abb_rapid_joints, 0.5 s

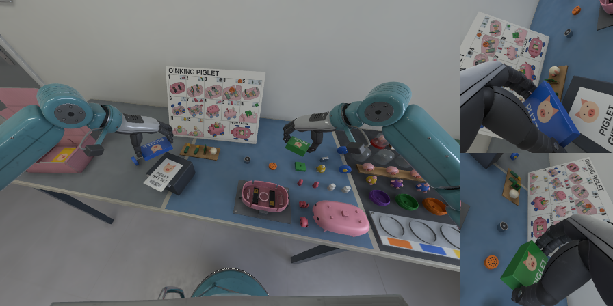R joints 54 52 -32 116 69 -77 -9, 515 -229 923, 13 -7 -99, 62 79 2, 57, tips 15 10 124, 21 82 125, 4 82 125. L joints 59 57 -40 115 73 -72 -10, 515 231 923, 12 7 -99, -60 80 -2, 86, tips 15 6 125, 21 -94 125, 4 -96 125. Torso joints 234. Base. Camera 176 -2 1284, 64 -1 -76, -2 -100 0
T_ROB_R: MoveAbsJ [53.6,52.1,-32.2,116.2,68.7,-76.8,-9.5], vmax, fine, tool0;
T_ROB_R: g_MoveTo 57.1;
T_ROB_R: Set_thumb [15.1,9.5,124.3];
T_ROB_R: Set_index [21.0,81.6,125.0];
T_ROB_R: Set_middle [4.2,81.7,125.0];
T_ROB_L: MoveAbsJ [59.1,56.6,-40.2,115.1,73.1,-71.6,-9.7], vmax, fine, tool0;
T_ROB_L: g_MoveTo 85.7;
T_ROB_L: Set_thumb [15.4,5.7,124.7];
T_ROB_L: Set_index [20.9,-94.2,125.3];
T_ROB_L: Set_middle [4.0,-95.7,125.2];
Set_torso [234.3];
Set_base [0.0,0.0,0.0];

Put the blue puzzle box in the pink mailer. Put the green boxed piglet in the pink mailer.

T_ROB_R: g_MoveTo 42.6;
T_ROB_R: Set_thumb [15.3,23.6,123.3];
T_ROB_R: Set_index [20.9,73.6,124.3];
T_ROB_R: Set_middle [4.2,74.7,124.0];
T_ROB_L: g_MoveTo 70.4;
T_ROB_L: Set_thumb [14.5,-5.4,126.8];
T_ROB_L: Set_index [21.2,-83.2,126.1];
T_ROB_L: Set_middle [4.1,-93.1,125.2];
Set_base [2.5,153.3,-0.5];
